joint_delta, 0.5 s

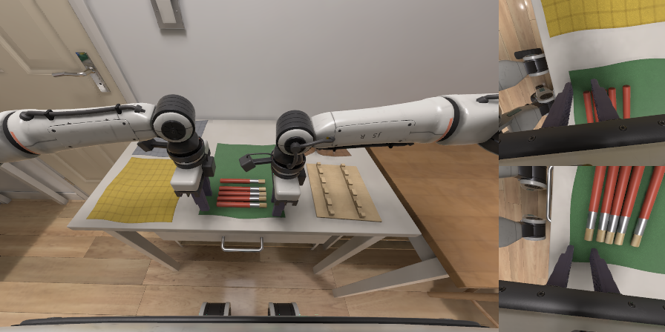R joints 96 27 -103 112 -89 79 -5, 385 -77 822, 0 0 -100, 100 -2 0, 32. L joints 89 37 -90 115 89 -89 -13, 390 123 846, 0 0 -100, 100 -2 0, 36. Torso joints 290. Base. Head 0 48. Camera 149 0 1258, 67 0 -74, 0 -100 0

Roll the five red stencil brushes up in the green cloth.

R495499496499494496501500 L476499485497469519500496 B500500500
